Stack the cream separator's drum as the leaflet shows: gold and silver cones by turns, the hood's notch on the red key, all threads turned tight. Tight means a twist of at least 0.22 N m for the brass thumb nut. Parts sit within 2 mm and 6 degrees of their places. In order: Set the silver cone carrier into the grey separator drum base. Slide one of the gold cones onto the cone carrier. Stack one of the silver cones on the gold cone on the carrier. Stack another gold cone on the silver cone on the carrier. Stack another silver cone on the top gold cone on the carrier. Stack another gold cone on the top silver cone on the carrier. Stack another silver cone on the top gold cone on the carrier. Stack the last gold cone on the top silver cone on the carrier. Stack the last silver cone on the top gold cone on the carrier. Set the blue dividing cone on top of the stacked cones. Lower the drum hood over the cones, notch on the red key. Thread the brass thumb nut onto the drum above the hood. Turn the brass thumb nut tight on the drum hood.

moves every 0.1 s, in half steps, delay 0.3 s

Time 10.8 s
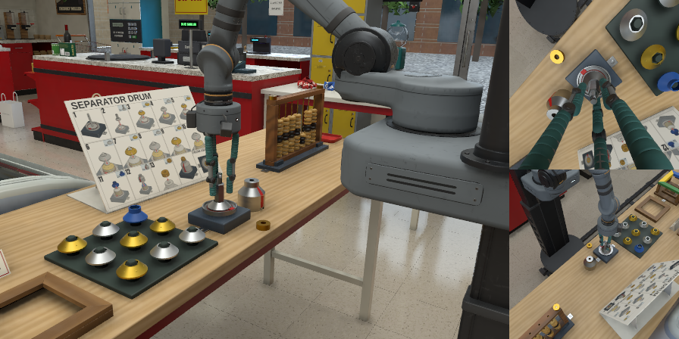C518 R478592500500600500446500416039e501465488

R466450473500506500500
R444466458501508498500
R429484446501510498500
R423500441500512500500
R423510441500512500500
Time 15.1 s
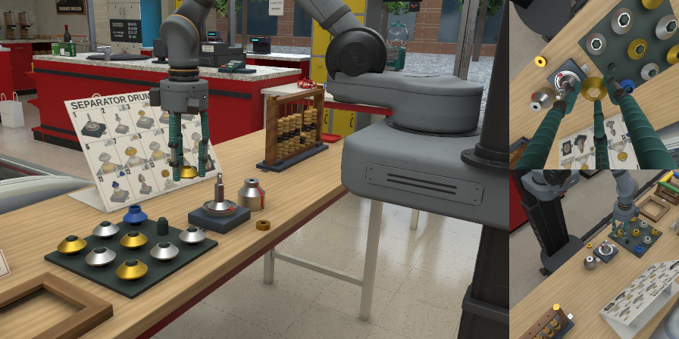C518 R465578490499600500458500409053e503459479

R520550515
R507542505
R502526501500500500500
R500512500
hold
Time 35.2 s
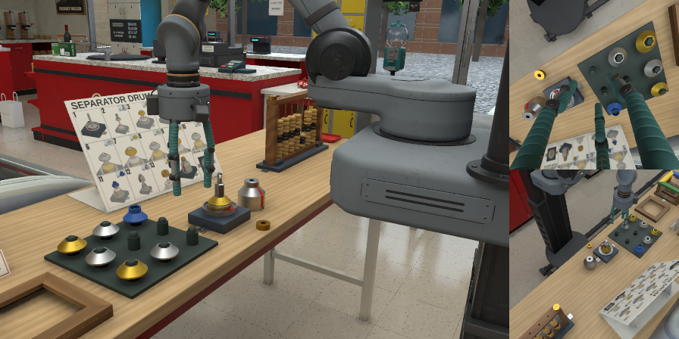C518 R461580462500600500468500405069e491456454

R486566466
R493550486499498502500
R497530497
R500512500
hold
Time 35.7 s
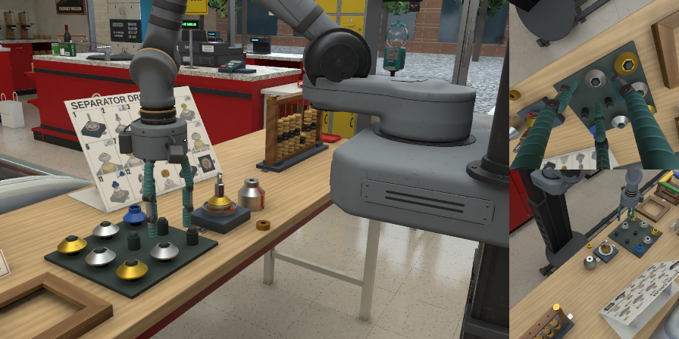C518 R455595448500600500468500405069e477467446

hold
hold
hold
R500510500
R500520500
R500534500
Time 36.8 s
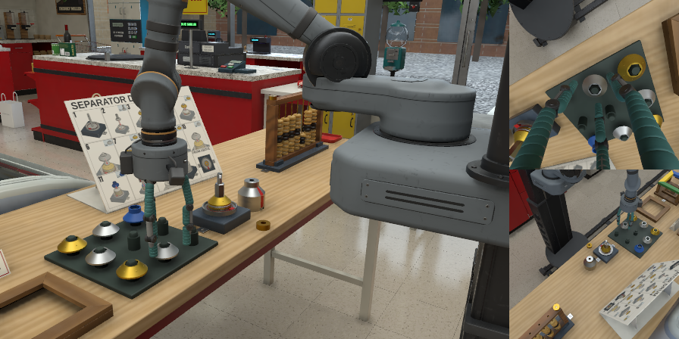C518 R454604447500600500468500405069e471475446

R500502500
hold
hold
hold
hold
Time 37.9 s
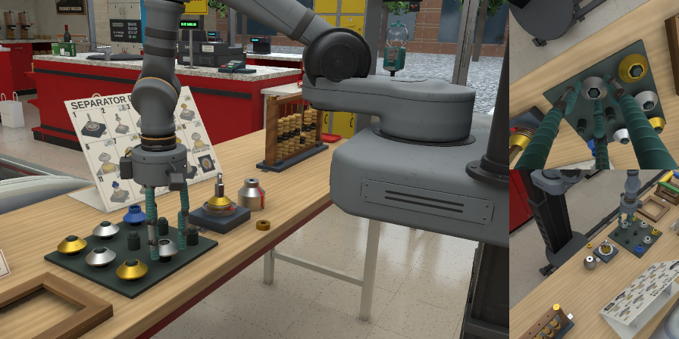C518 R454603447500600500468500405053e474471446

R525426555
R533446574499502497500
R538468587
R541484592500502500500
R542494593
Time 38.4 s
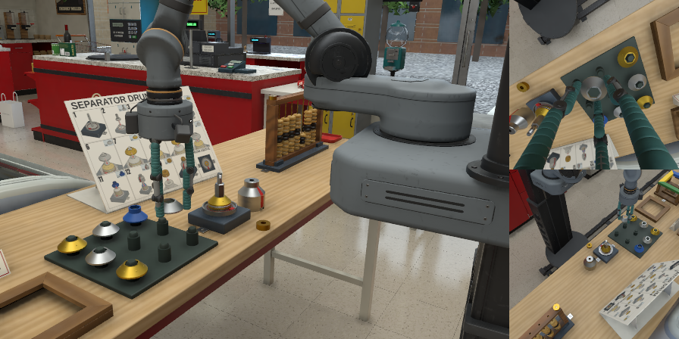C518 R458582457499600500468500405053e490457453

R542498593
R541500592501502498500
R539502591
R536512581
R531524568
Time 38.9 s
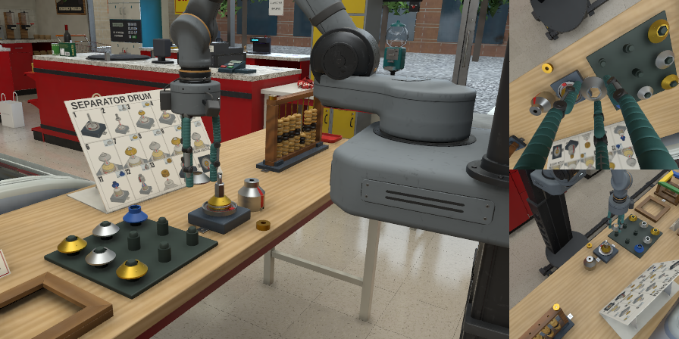C518 R470578482500600499467499406053e501456470

R519538544
R509548521
R502540505
R500524500
R499510497
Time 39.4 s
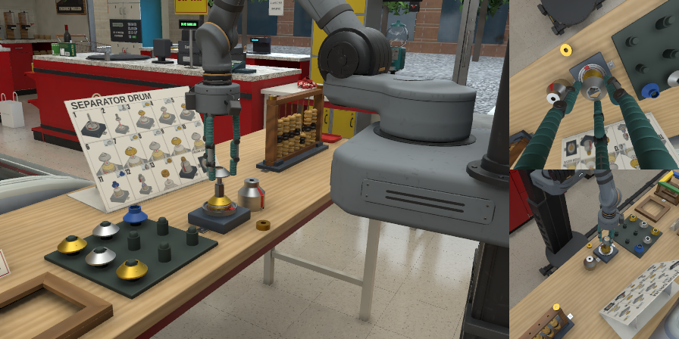C518 R478586500501600499466499406053e502462483

hold
hold
R500500500
hold
hold
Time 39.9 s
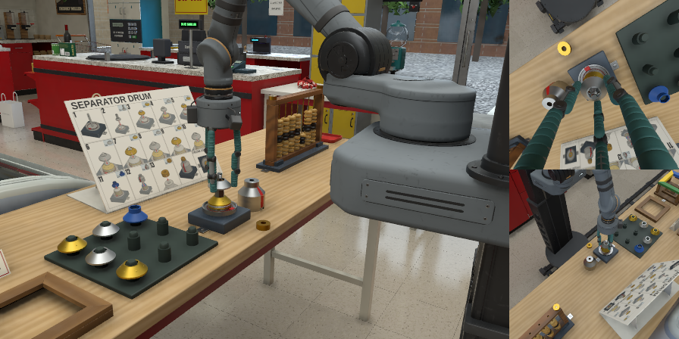C518 R478590500500600500466500406053e500464484

R500508500
R500518500
R500528500
R500534500
R500530500
R500522500501500503510
R500512500
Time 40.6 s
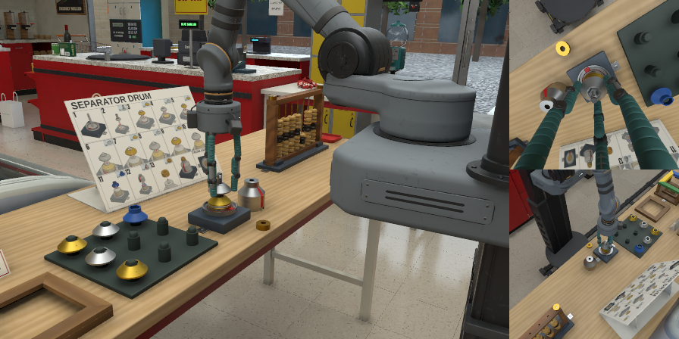C518 R478594500501600500466500406053e497468486

R500504500500500500500
hold
hold
hold
R500488500500500500506
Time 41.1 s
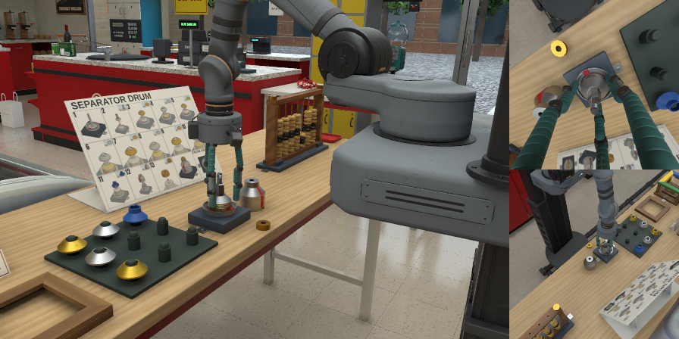C518 R478599500500600500466500406063e496470487

R500472500
R499450497
R497430492
R489426474
R478436452
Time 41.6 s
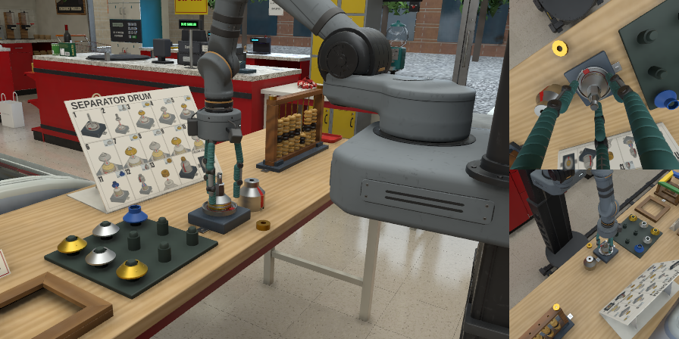C518 R478594500500600500466500406069e499465484

R465460427501496498500
R456482411501492498500
R453494403498492499500
R453498403498492499500
R454500406500492500500
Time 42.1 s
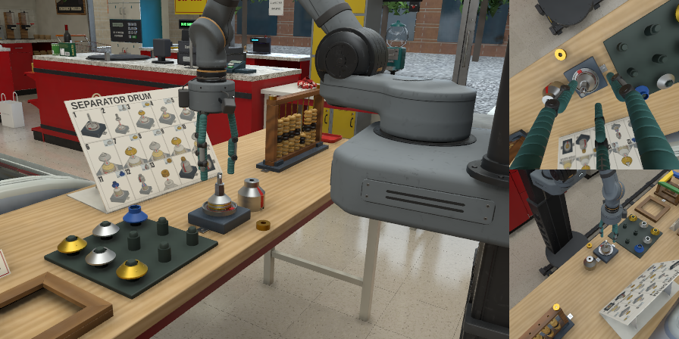C518 R471578485500600501469501405069e500456469

R453500403500492500500
R453500403498492499500
R452502405497492501500
R454510406499494502500
R455518408500494500500
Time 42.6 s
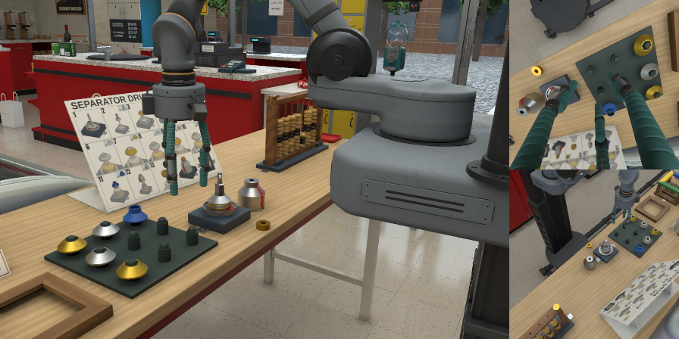C518 R459578461500600501476501403069e490456452

R458534412500494500500
R462550422499496502500
R472562446
R484562470
R494548489
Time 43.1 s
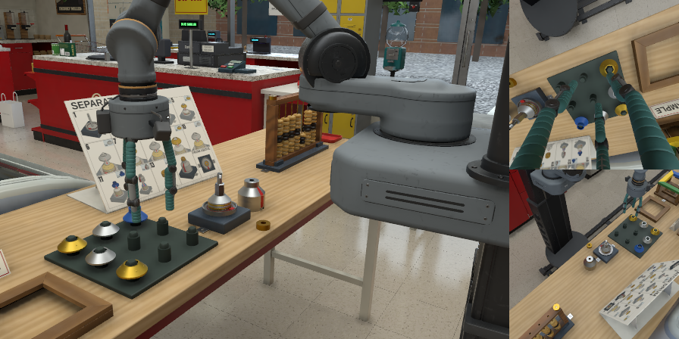C518 R446586433501600501482501402069e478463435

R498528499
R499510502
hold
R502500501
hold
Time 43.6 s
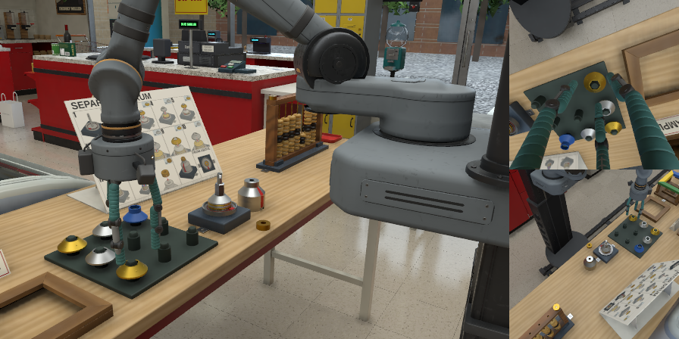C518 R443597429500600500482500402069e471471431

hold
R500510500
R498520499500498500500
R498534499
R498542499
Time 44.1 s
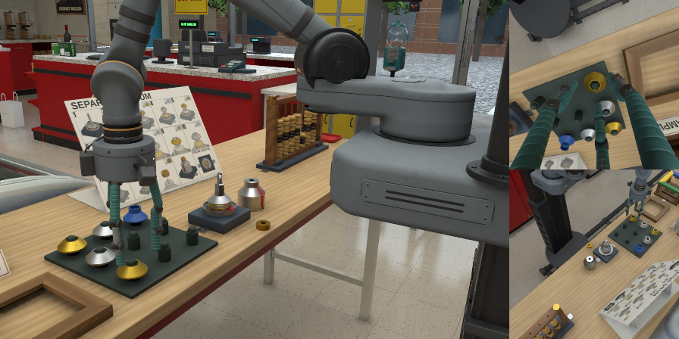C518 R444597429500600500482500402069e471471431

R498534499
R500520500500500500478
R500508500
R499504502
hold
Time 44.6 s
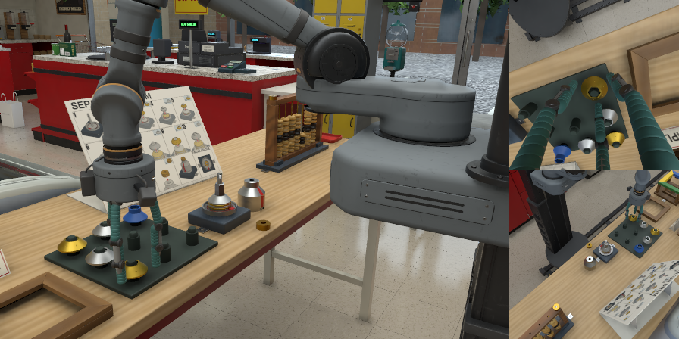C518 R443606429500600500482500402068e466478431

R500500500
hold
hold
hold
hold
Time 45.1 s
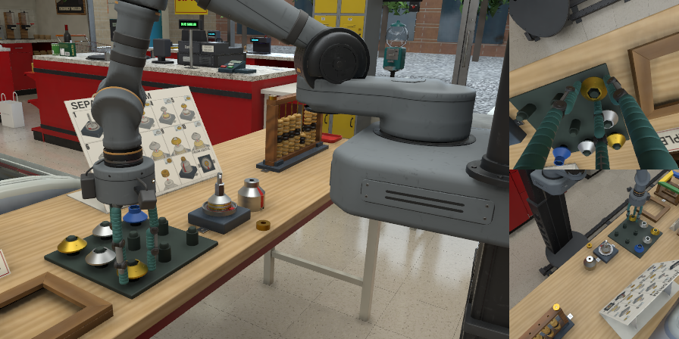C518 R443606429500600500482500402053e466478431

R500488500
R500472500
R501446503
R503424508
R512412524
R521412543
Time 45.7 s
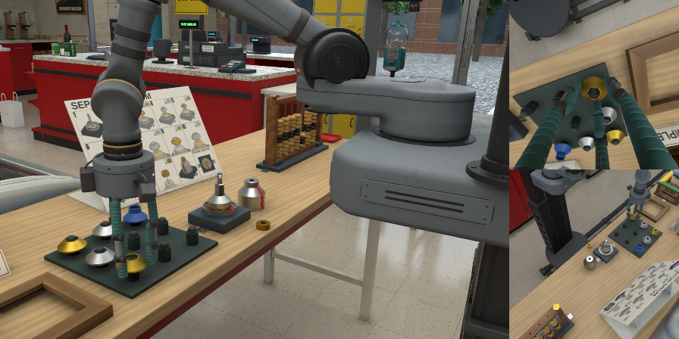C518 R443600429499600500483500402053e469473431

R533430567499504497500
R544452584499506497500
R548474595501506498500
R549490597501506498500
R548498599500506500500
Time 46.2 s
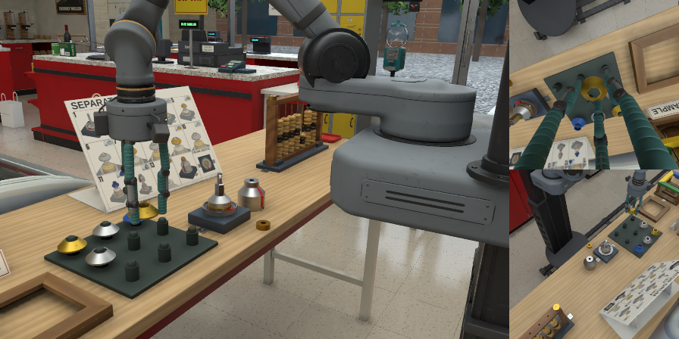C518 R450580443500600500481500402053e485458442

R546500599500506500500
R549500597501506498500
R549500597501506498500
R549500597
R547502597502504501500
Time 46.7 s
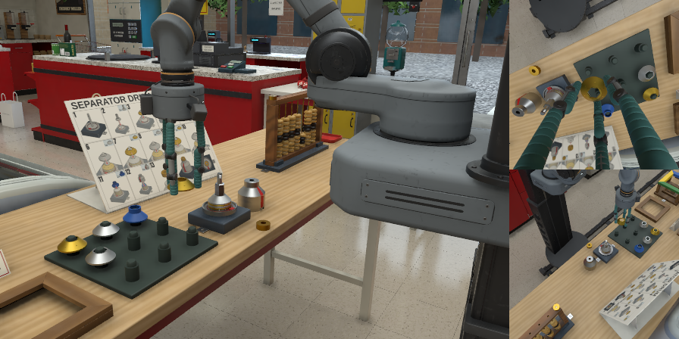C518 R463578471500600499475499403053e495456460

R545508592
R541518581
R525536555
R512552529
R503546508
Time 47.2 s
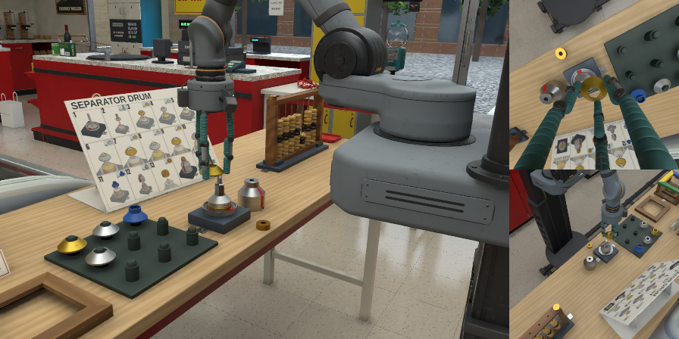C518 R476580496500600499473499404053e504458478

R500528500
R501510498
hold
R500500500
hold
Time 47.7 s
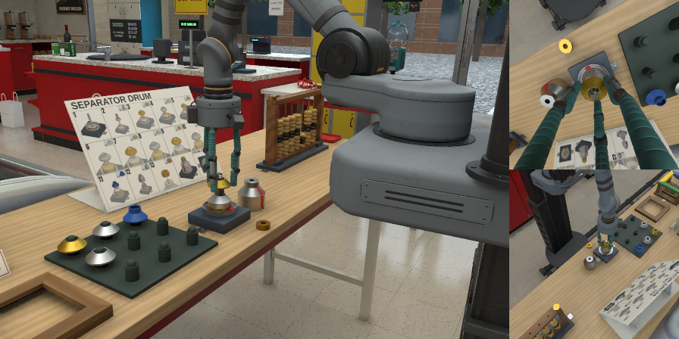C518 R478590500500600500472500404053e500464483

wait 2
R500508500
R500516500
R498524499
R498530499
R500526500
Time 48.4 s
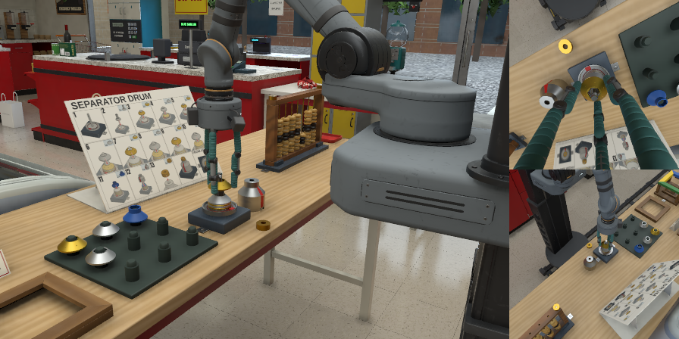C518 R478592500500600500472500404053e499465484

R500518500500500500510
R500510500
hold
hold
R500500500
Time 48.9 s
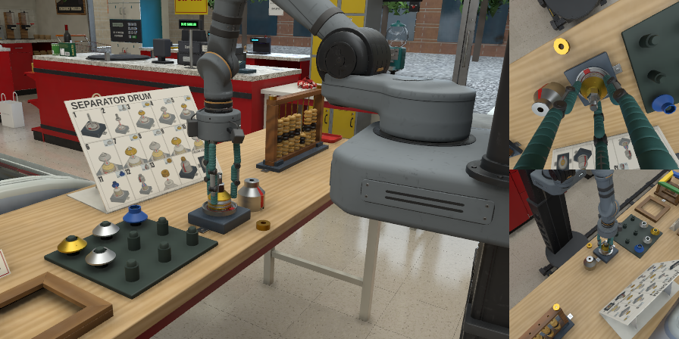C518 R478598500500600500472500404057e496469486

hold
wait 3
R500488500500500500506
R500474500
R498450499
R493432497
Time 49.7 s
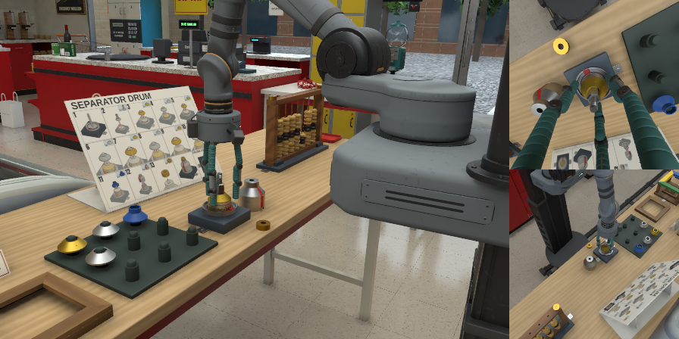C518 R478596500500600500472500404067e496468486

R474430485
R448440473500498500500
R424464463500494500500
R410484455499492497500
R405496453499492497500
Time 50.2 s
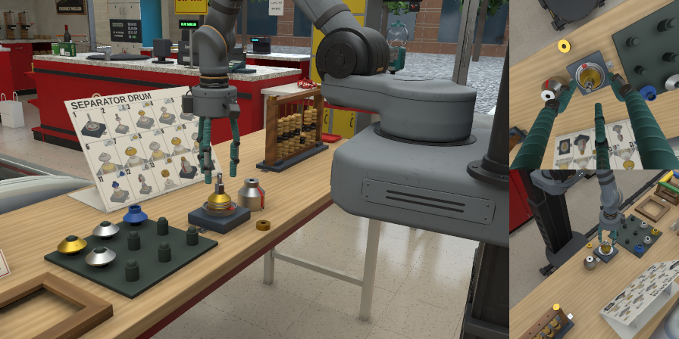C518 R472580497499600500473500404069e501459477

R403500452500492500500
R405502451499492502500
R405504453501490503500
R407510454501490503500
R408518454499492502500
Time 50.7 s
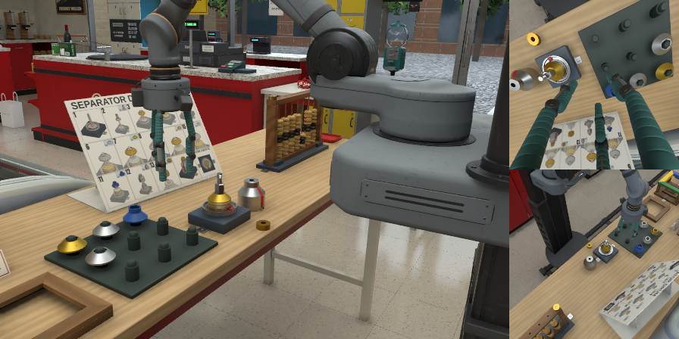C518 R444578483501600500481500402069e486465467

R413536458499494502500
R423552462501496503500
R446562474501498503500
R469562485
R486546497
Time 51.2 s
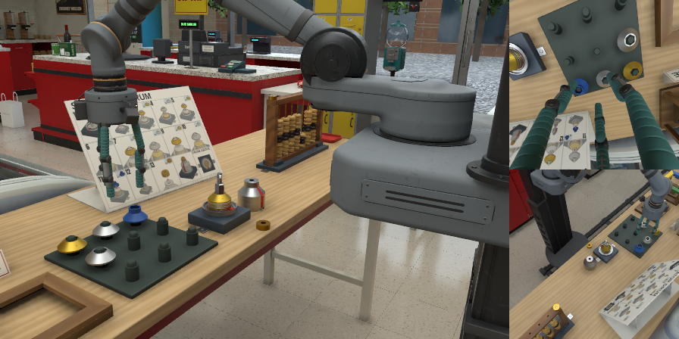C518 R423586472501600500487500401069e469480458

R497526501
R499512502
hold
hold
hold
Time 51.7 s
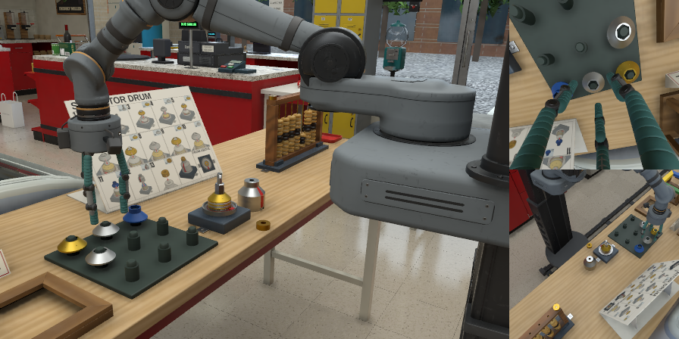C518 R418597470500600500487500401069e465489457

hold
R502508501
R501520503
R499534502
R499542502
R499534502
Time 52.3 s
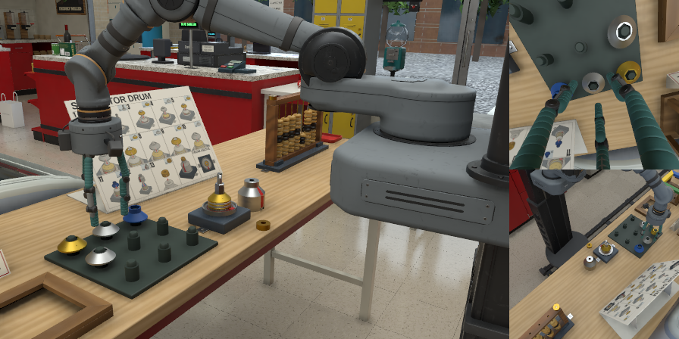C518 R418600470500600500487500401069e464490458

R499520502500498500478
R500508500
R500504500
hold
hold
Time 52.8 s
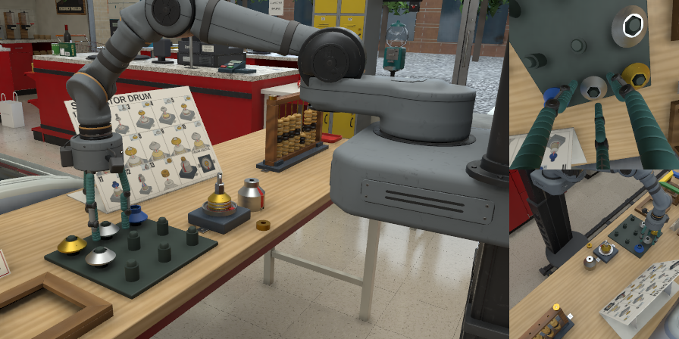C518 R418606470500600500488500401065e463496458

hold
hold
hold
R500488500
R502472501
R504444501
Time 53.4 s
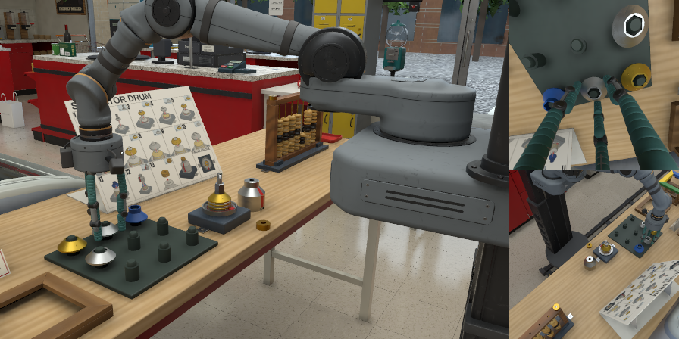C518 R418606470500600500488500401053e463496458

R507422503500502500500
R524412510
R544412520499506497500
R566430533499510497500
R584452543499512497500
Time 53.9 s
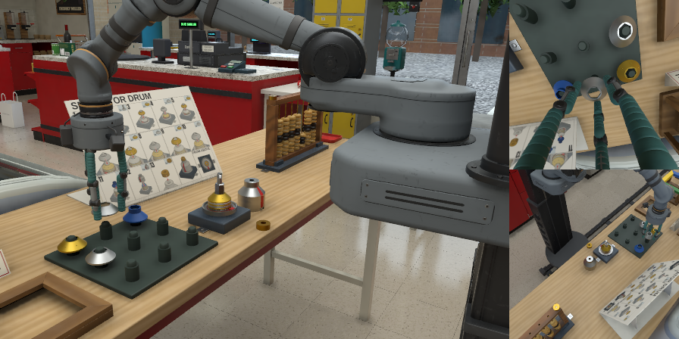C518 R421590471499600500487500401053e468483458

R595474547498512499500e566448540
R599490549499512497500e565458541
R601498549499512497500
R599500549501512498500
R597500548501512498500
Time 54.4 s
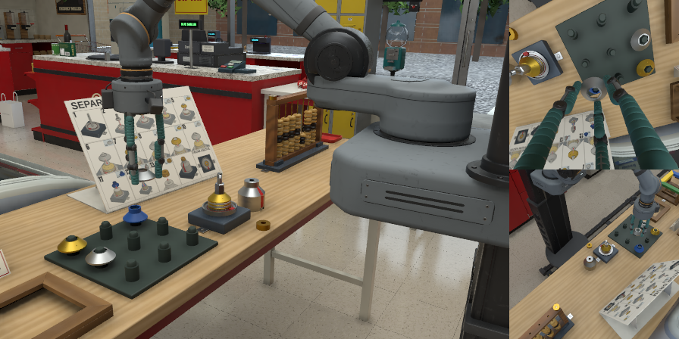C518 R443578483499600500477500403053e485466467

R597502548499510497500
R592508546499506497500
R581518539
R554538526
R529552514500500500500
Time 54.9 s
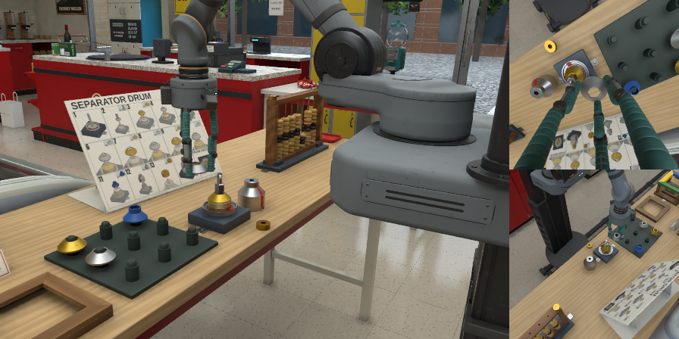C518 R472579497500600500468500405053e501459477

R509544506
R502528501
R500512500
hold
hold
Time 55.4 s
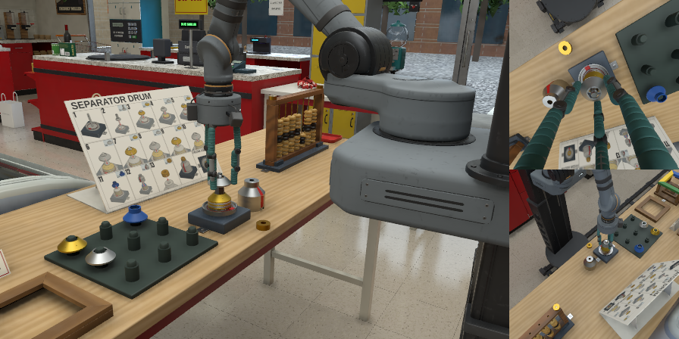C518 R478590500500600500468500405053e501464484

hold
hold
R500506500
R500514500
R500522500
R500526500
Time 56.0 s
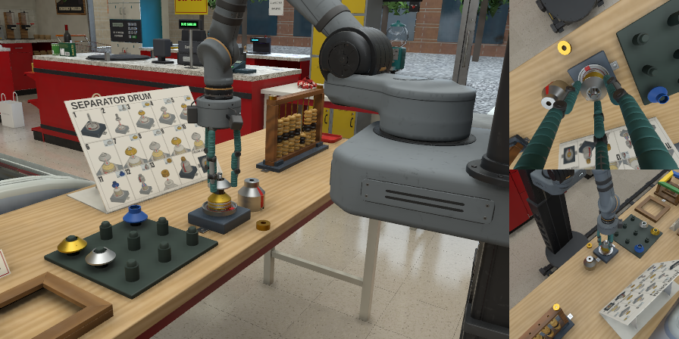C518 R478591500500600500468500405053e500464484

R500522500
R500516500500502500510
R500510500
hold
hold
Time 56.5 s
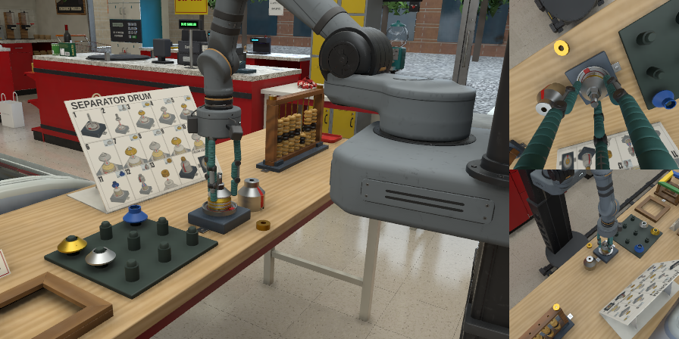C518 R478596500500600500467500405054e497468486

hold
R500488500500498500506
R498472499
R495448496
R489428491
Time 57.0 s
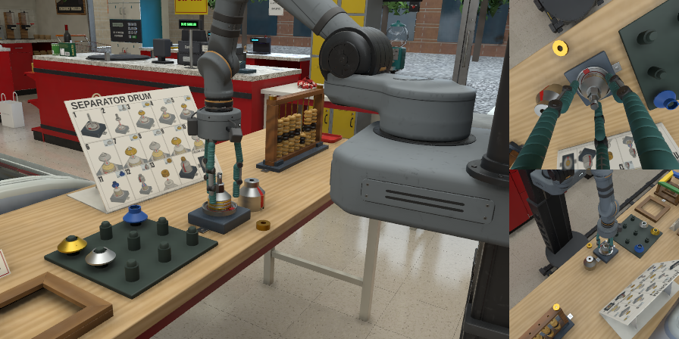C518 R478595500500600500468500405069e497468486

R465432475
R440448461500498500500
R420470446501492498500
R410490440501488498500
R407500437500486500500
